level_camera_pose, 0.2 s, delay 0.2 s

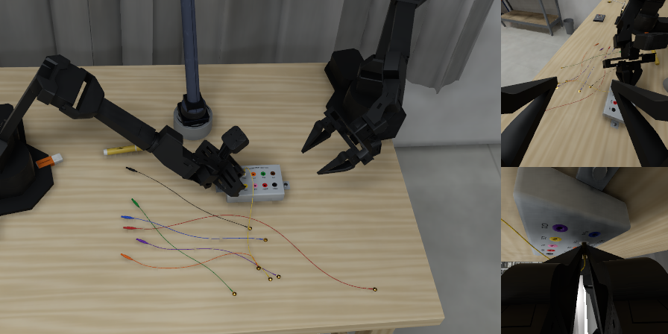R 107 1351 999, 61 65 45, -58 -1 81, 5. L 252 1185 917, -74 52 -42, -44 9 89, 66. Camera 1402, 8 80 60, 100 -9 0
R527838500561565545442499581005 L563796479426552458456509589066

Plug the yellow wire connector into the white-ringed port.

R527838500561565545441499581020
